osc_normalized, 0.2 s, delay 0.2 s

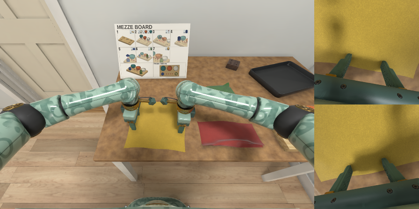R 457 -109 13, 0 -1 -100, 99 -10 0, 72. L 472 103 13, 0 0 -100, -99 11 0, 71. Base. Head 0 52. Camera 150 0 544, 62 0 -78, 0 -100 0

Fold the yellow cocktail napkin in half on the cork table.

[0.003, 0.001, 0.000, 0.000, 0.000, 0.000, -0.22, 0.000, 0.000, 0.000, 0.001, -0.010, 0.000, -0.19, 0.000, 0.000, 0.000, 0.000, 0.000]
